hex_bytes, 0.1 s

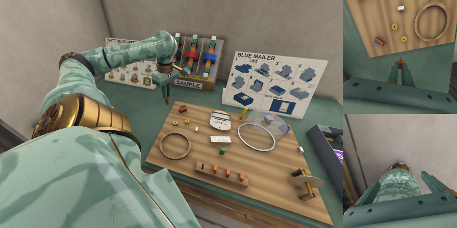R 216 928 -247, -1 100 0, -13 0 -99, 110. L -22 347 485, 1 100 -1, -68 0 -73, 11. Base. Head 58 44. Camera 1369, 0 69 72, 100 0 0

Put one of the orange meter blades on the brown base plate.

80080080080080080000069F7F17CC8027FF66DFFF800800800800800
